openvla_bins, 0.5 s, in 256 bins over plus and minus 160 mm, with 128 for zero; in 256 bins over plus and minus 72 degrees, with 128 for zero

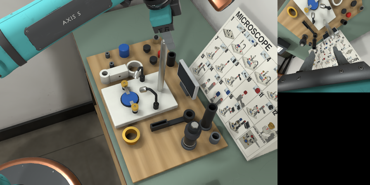R 86 -153 740, 32 52 80, 3 -84 54, 58. Camera 864, -1 -57 -82

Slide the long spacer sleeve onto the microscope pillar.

137 155 119 96 95 56 133
